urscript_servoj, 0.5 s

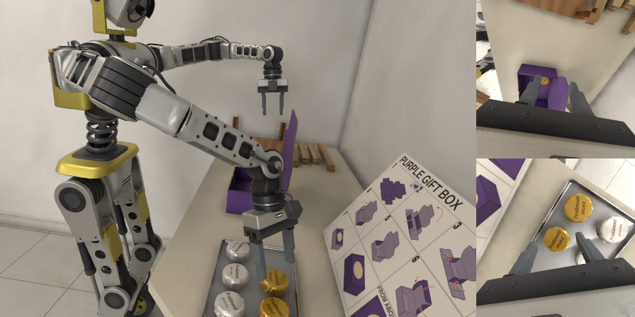R joints 94 47 -122 77 77 -57 -97, 552 -380 900, 24 -24 -94, -70 -71 0, 73. L joints 108 49 -103 88 105 -78 -53, 521 236 1091, 14 -17 -98, 99 0 14, 51. Torso joints 473. Base. Camera 487 -885 1311, -7 93 -35, 99 11 10
servoj([1.6346, 0.8217, -2.1352, 1.3490, 1.3468, -1.0021, -1.6864]) # right
rq_move(86) # right
servoj([1.8821, 0.8482, -1.8042, 1.5297, 1.8264, -1.3648, -0.9304]) # left
rq_move(138) # left
set_torso([0.473])
set_base([0.000, 0.000, 0.0000])

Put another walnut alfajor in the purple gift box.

servoj([1.5836, 0.8037, -2.1340, 1.3114, 1.3309, -0.9629, -1.6790]) # right
